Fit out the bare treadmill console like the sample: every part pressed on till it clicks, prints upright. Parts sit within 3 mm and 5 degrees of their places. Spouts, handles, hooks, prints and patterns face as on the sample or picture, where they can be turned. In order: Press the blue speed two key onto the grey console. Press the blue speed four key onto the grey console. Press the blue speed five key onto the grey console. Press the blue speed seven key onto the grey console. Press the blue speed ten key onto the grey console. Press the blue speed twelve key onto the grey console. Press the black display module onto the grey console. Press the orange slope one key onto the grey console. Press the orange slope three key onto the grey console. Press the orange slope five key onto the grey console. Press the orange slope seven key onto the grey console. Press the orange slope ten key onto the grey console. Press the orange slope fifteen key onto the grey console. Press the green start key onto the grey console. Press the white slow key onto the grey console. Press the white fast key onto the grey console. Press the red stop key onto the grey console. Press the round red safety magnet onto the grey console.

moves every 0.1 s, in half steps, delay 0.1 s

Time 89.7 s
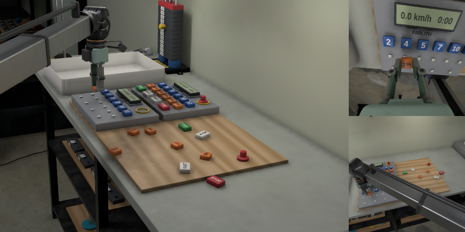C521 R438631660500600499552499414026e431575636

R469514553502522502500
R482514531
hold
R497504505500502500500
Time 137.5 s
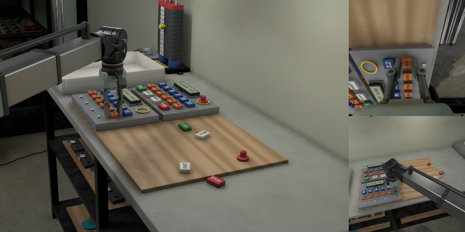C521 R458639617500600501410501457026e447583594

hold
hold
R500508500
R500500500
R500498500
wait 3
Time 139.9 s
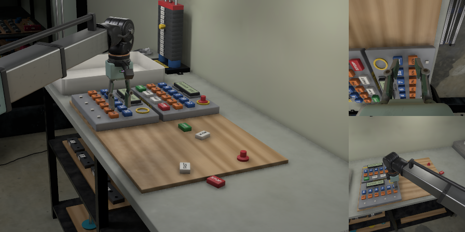C521 R467632616500600500410500457043e456577594

R626500488
R628500487500498500500
R629500487
R630504489
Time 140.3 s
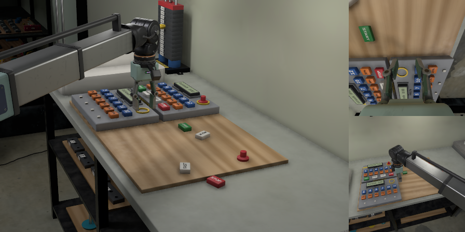C521 R489632614500600500410500455043e474576593

R628508489500498500500
R618520489
R603532489
R580538492
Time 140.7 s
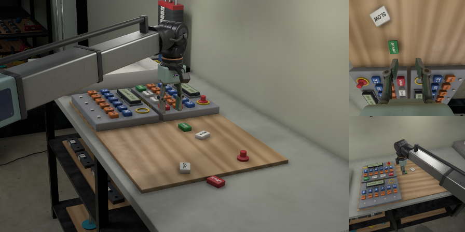C521 R507635613500600500411500455043e491579593

R558536494
R532524497
R516514498
R506506499
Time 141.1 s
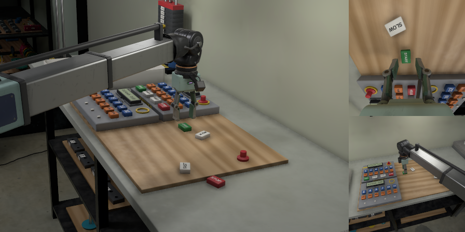C521 R513639613500600500411500455043e498583593

hold
hold
R500514500500498500500
R500528500500496500500
R498538500
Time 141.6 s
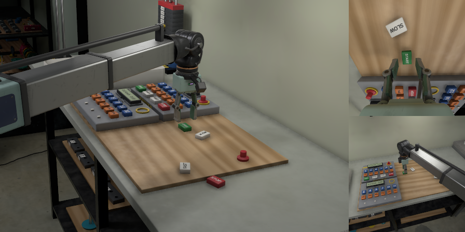C521 R513640613500600500411500454043e498584593

R498538500500496500500
R498528500
R500516500500498500460
R500508500500500500460
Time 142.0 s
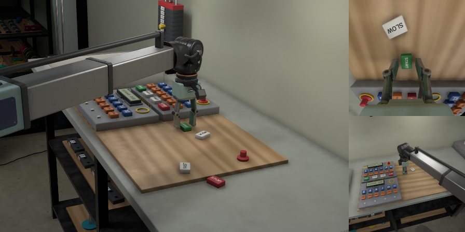C521 R513645613500600500412500453043e498589593

R500502500500500500460
hold
R500500500500500500468
hold
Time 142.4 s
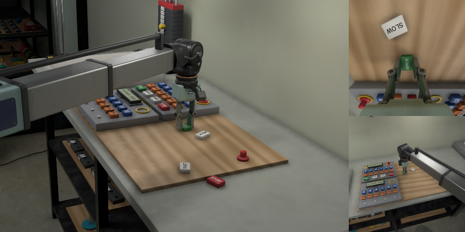C521 R513646613500600500412500453027e498589593

R500496500
R500470500
R498442502500498500500
R485422510500484500500
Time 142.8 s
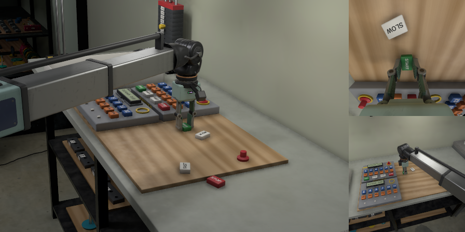C521 R513643613500600500412500452026e498586593

R466420519500466500500
R438438533500440500500
R416460547500418500500
R401480555500402500500
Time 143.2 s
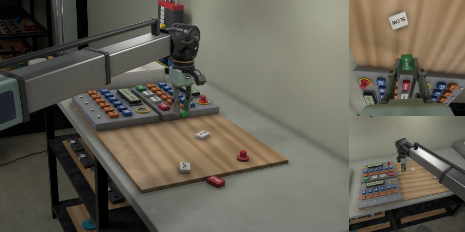C521 R507632616500600500423500436026e491576596

R395494558500396500500
R393498558500394500500
R393500558500394500500
R393500558500394500500
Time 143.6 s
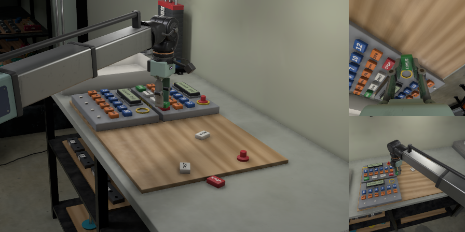C521 R491631625500600500469500405026e476576604

R394500560500394502500
R394500560500394502500
R395500558500394502500
R393500558500394500500
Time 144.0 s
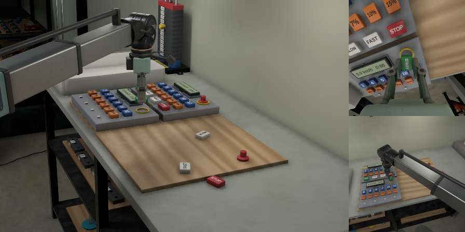C521 R474631634500600500526500403026e461576612

R393500558502392500500
R393500558502392500500
R394500560500394500500
R394500560500394500500
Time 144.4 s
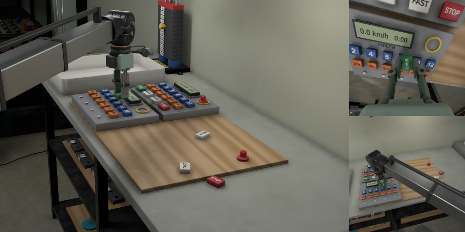C521 R455631644500600500579500439026e446576620

R394500560500394500500
R393500558500394502500
R395500558500394502500
R403500553500400500500
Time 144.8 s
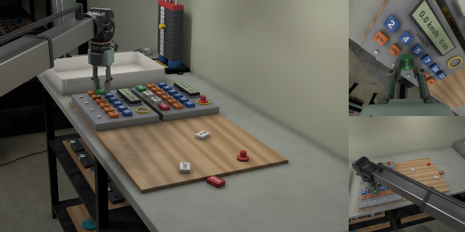C521 R440631652500600500599500485026e432576629

R414502547500408500500
R435508536500426500500
R453514525500444500500
R472514514500466502500
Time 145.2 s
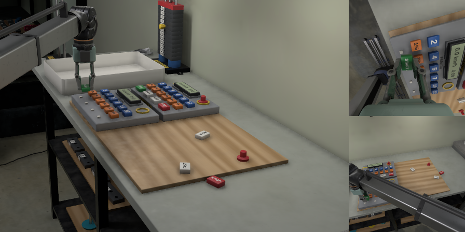C521 R427631659500600500594500533026e421576635

hold
R496504503
R500502500500498500500
hold
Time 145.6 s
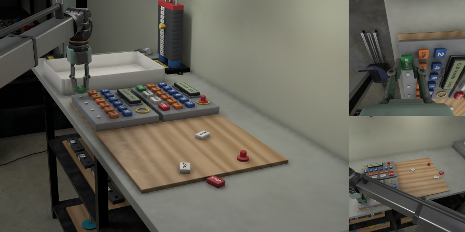C521 R425633660499600500590501543026e420577636

hold
R500510500
R500522500
R500528500
R500528500
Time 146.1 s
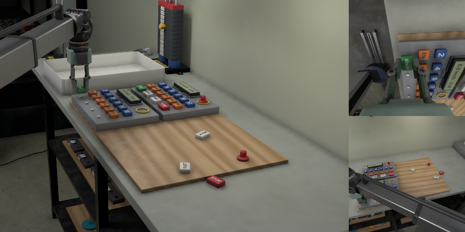C521 R425635660500600500590500543026e419580636

R502524500
R502522500
R500520500
R500518500
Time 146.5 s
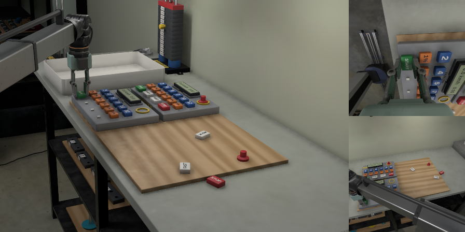C521 R425639660500600500590500543026e420583636

R500518500
R500518500500500500500
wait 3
R500508500
R500500500
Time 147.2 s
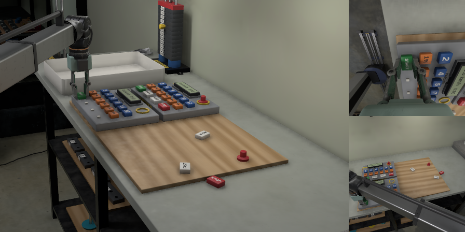C521 R425639660500600500590500543026e419583636

R500498500
hold
hold
hold
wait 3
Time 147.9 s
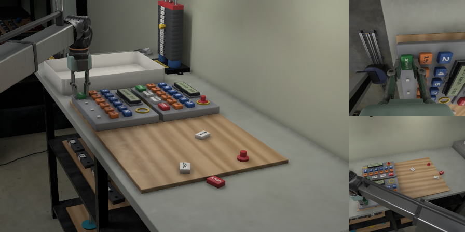C521 R425639660500600500590500543026e419583635

R500500500
R500502500500500500510
R500502500500500500508
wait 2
R500496500
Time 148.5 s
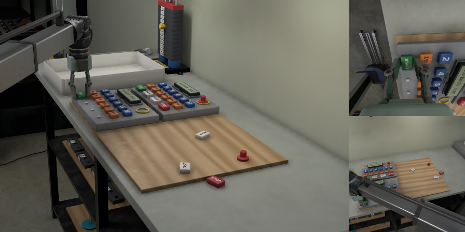C521 R425639660500600500590500543035e419583636

R500472500
R504448497
R518450487500498500500
R539466474500496500522
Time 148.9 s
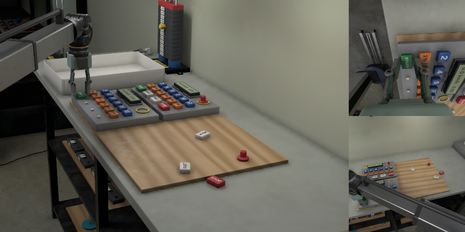C521 R425635660500600500590500543035e420578635

R570486455500492500500
R594496440500488500500
R613500429500486500500
R620500424500486500500
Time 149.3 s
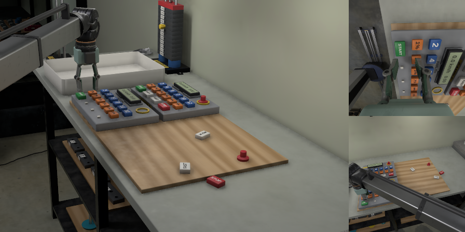C521 R436632653500600500588500547057e431576628

R622500423500486500500
R620500424500486500500
R622500423500486500500
R622500421500488500500
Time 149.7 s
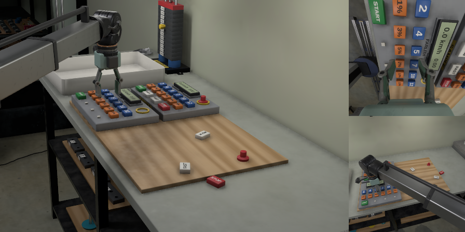C521 R455632641500600500584500554057e448577617

R622500421500488500500
R622500421500486498500
R622500423500486498500
R622500423500486498500
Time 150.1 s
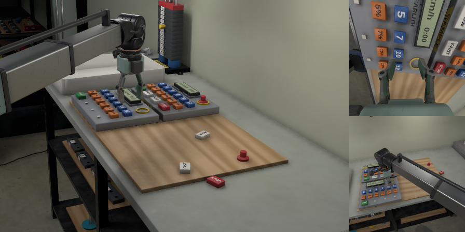C521 R477632628500600500580500561057e465577606

R622500423500486500500
R622500421500486500500
R622500421498486500500
R622502421498488498500
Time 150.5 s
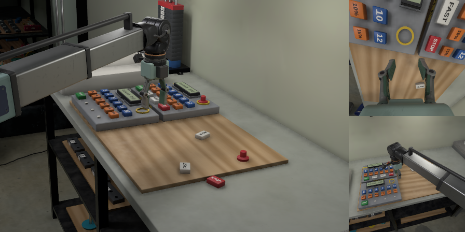C521 R494632618499600501575500566057e483576595

R622504423500488498500
R620508424500488500500
R611518429500486500500
R598530437500488500500
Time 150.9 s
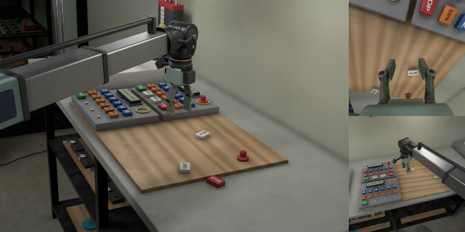C521 R515633604499600500570500571057e500577585

R576538452500490498500
R554536466
R531526479500496498500
hold
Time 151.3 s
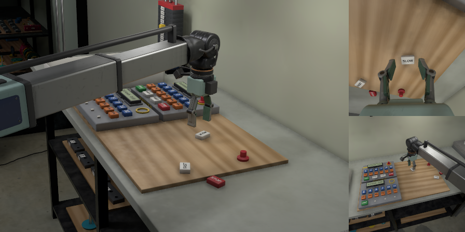C521 R525638598500600500567500574057e509582579

hold
hold
hold
R500514500
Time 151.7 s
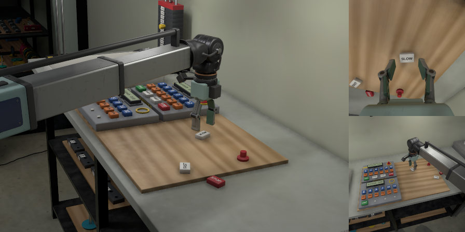C521 R526639598500600500566500575057e509583579

R500528500
R500538500
R500540500
R500528500
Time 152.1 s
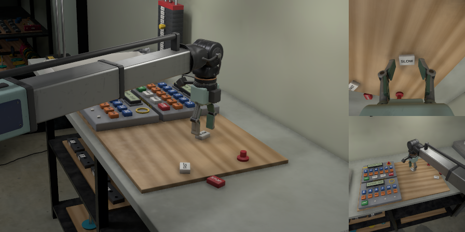C521 R526644597500600500566500575057e509587579

R500516500500498500460
R500506500500498500460
R500502500500500500460
hold
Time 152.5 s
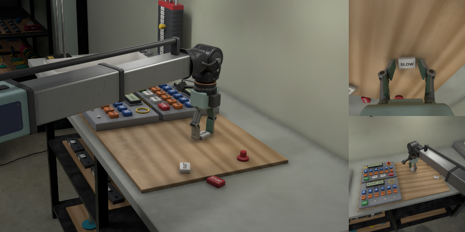C521 R526646598500600500566500575040e509589579

R500500500500500500460
R500500500500500500490
R500496500500500500490
R500472500500500500490
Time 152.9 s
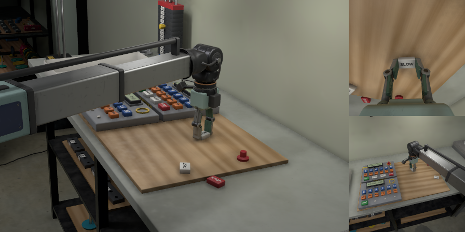C521 R526646598500600500566500575040e509589579

R498444502500502500500
R481422511500512500500
R459418522500524500500
R427438537500542502500
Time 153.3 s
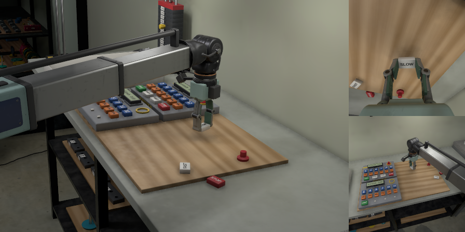C521 R523635599500600500571500570040e507580580

R400460551500558502500
R385482559500568502500
R376494565500572500500
R376498565500574500500
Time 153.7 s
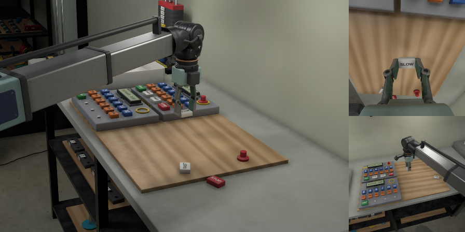C521 R505631608500600500591500541040e493576587

R374500565500576500500
R374500565500576500500
R374500565500576502500
R374500565500574502500
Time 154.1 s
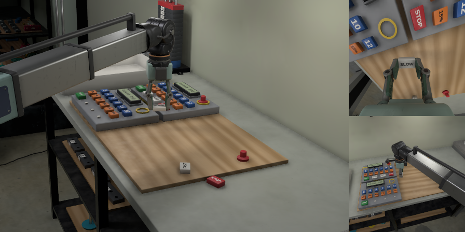C521 R485631618500600500600500501040e474576596

R374500565500574502500
R374500565500574500500
R374500565500576500500
R374500565500576500500
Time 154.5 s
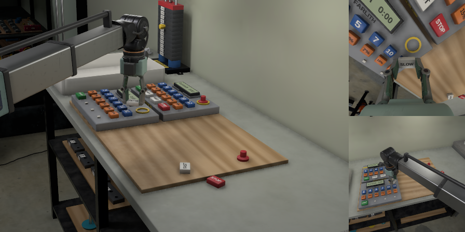C521 R468631627500600500594500466040e457576604

R374500565500576502500
R374500565500576502500
R376500565500574500500
R385500559500570500500
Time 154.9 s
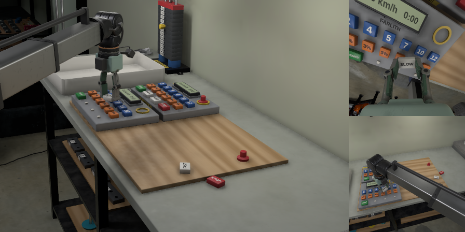C521 R448631637500600500573500431040e440576613

R399502553500564500500
R421508540500552500500
R444514528500540502500
R468514517502524502500
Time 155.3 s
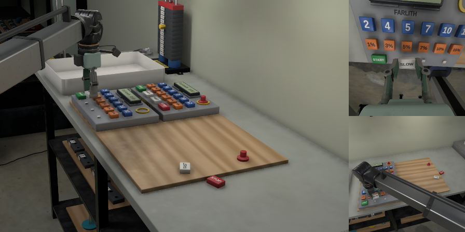C521 R433632644500600500546500411040e427577620

hold
hold
R498500500500502500500
hold
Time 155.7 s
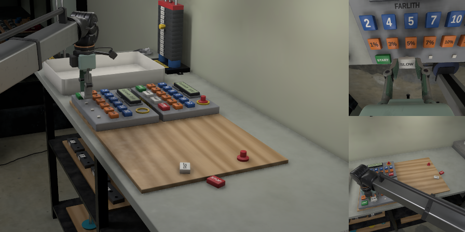C521 R432633645500600500543501410040e426578621

hold
R500512500
R500522500
R500528500
R500526500
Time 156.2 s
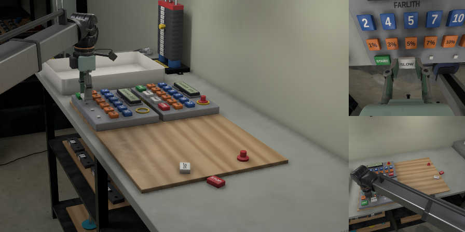C521 R432636645500600500543500410040e425580621

R500522500
R500522500
R500522500
R500520500
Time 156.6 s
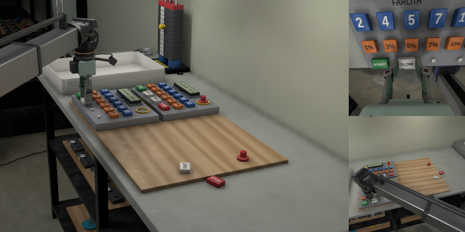C521 R432639645500600500543500410040e425583621

R500518500
hold
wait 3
R500508500
R500500500
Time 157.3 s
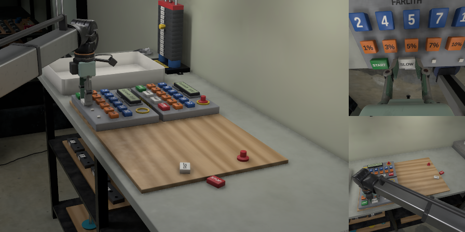C521 R432639645500600500543500410040e425583621

R500498500
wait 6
R500500500
R500502500500500500510
R500502500500500500508
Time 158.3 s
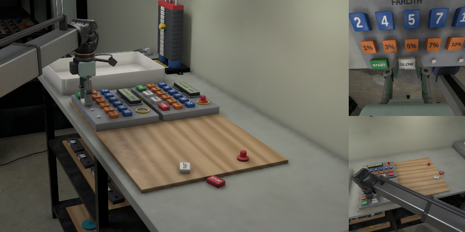C521 R432639645500600500543500410040e425583621

hold
hold
R500498500
R500472500
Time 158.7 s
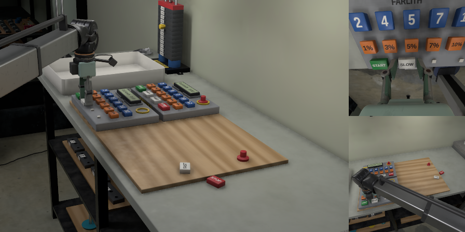C521 R432639645500600500543500410048e425583621

R502448498500498500500
R514448482500494500500
R529466463500488500495
R551488434500480500500
